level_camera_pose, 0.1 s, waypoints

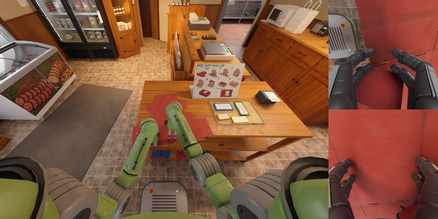R 56 727 378, 0 100 1, 0 1 -100, 120, tips 18 -67 146, 18 69 146, -18 69 146, -18 -68 146. L -71 715 308, 0 98 19, 4 -19 98, 31, tips 18 23 147, 18 -24 147, -18 -30 148, -18 23 147. Base. Head 0 52. Camera 1603, 0 78 62, 100 0 0
R514682345500600501500501400120t500500500i500500500m500500500r500500500 L482679327500598519504481598031t500500500i500500500m500500500r500500500 B500500500 E500500

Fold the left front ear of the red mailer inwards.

R514687343500600500499500400105t501503502i500494502m500489503r500508502 L483680327502598519502481598039t500506500i500494500m500495499r500506500 E502500
